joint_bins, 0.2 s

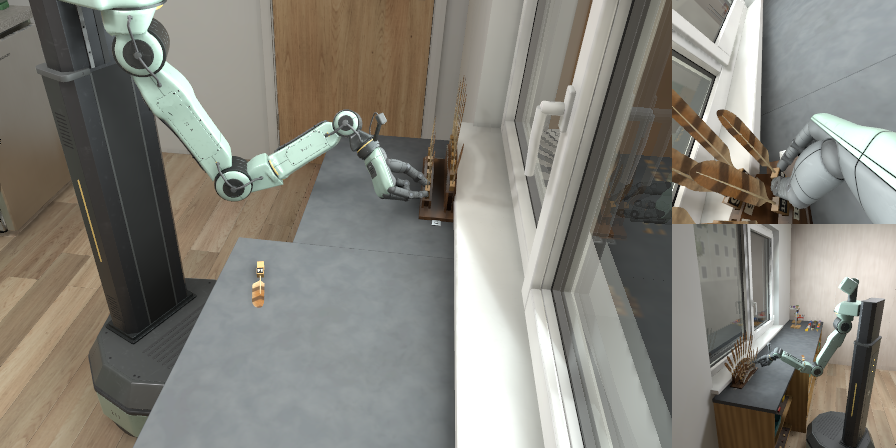R joints -42 20 101 -33 -81 144, 660 354 837, 75 56 -36, 30 -77 -57, 4, tips 19 38 148, 22 68 150, 8 54 75, -13 52 68. Torso joints 484. Base. Camera 1212 -868 1643, -46 68 -57, 83 56 1

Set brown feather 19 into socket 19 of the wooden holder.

127 128 126 127 130 130 0 128 131 127 129 126 127 128 128 128 128 128 128 128 128 128 128
